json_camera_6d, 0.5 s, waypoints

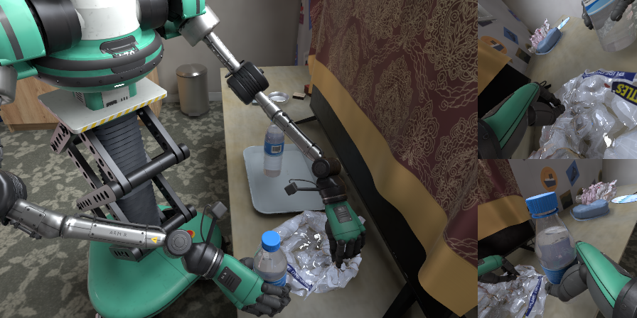R 80 250 650, 70 26 66, 50 48 -72, 42, tips 18 16 124, 21 70 124, 5 76 125, -12 79 121, -28 74 109. L 244 242 777, 10 88 47, -22 -44 87, 0, tips 26 -53 121, 22 -64 129, 5 -38 120, -12 -47 122, -28 -49 109. Camera 695, 0 -80 -60
{"right": {"position": [0.080, 0.250, 0.650], "rotation": [0.502, -0.839, -0.209, 0.502, 0.480, -0.720], "gripper": 0.042, "thumb": [0.018, 0.016, 0.124], "index": [0.021, 0.070, 0.124], "middle": [0.005, 0.076, 0.125], "ring": [-0.012, 0.079, 0.121], "little": [-0.028, 0.074, 0.109]}, "left": {"position": [0.244, 0.242, 0.777], "rotation": [-0.971, 0.188, -0.150, -0.221, -0.443, 0.869], "gripper": 0.000, "thumb": [0.026, -0.053, 0.121], "index": [0.022, -0.064, 0.129], "middle": [0.005, -0.038, 0.120], "ring": [-0.012, -0.047, 0.122], "little": [-0.028, -0.049, 0.109]}}

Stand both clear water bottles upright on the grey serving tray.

{"right": {"position": [0.078, 0.231, 0.645], "rotation": [0.534, -0.833, -0.149, 0.502, 0.453, -0.737], "gripper": 0.027, "thumb": [0.021, 0.053, 0.113], "index": [0.021, 0.054, 0.120], "middle": [0.004, 0.066, 0.123], "ring": [-0.012, 0.075, 0.121], "little": [-0.027, 0.071, 0.109]}, "left": {"position": [0.238, 0.251, 0.765], "rotation": [-0.978, 0.193, 0.080, -0.017, -0.454, 0.891], "gripper": 0.000, "thumb": [0.021, -0.081, 0.103], "index": [0.018, -0.025, 0.112], "middle": [0.005, -0.038, 0.119], "ring": [-0.012, -0.047, 0.122], "little": [-0.028, -0.049, 0.109]}}
